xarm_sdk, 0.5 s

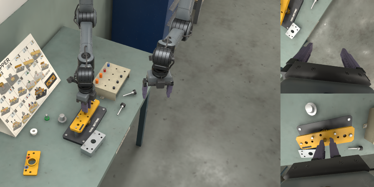R 384 -266 110, 0 0 -100, -87 49 0, 19. L 490 28 293, 0 0 -100, 0 100 0, 94. Base. Camera 1592 -303 1461, -68 16 -72, 14 99 8
right.set_servo_cartesian([383.8, -265.7, 110.0, -180.0, 0.3, -119.6])
right.set_gripper_position(176)
left.set_servo_cartesian([490.5, 28.4, 293.3, -180.0, 0.0, -180.0])
left.set_gripper_position(850)
base.move(0.0, 0.0, 0.0)

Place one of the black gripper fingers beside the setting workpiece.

right.set_servo_cartesian([298.1, -189.2, 135.2, -180.2, -0.1, -119.6])
right.set_gripper_position(230)
left.set_servo_cartesian([489.9, 28.6, 293.1, -180.0, 0.0, -180.0])
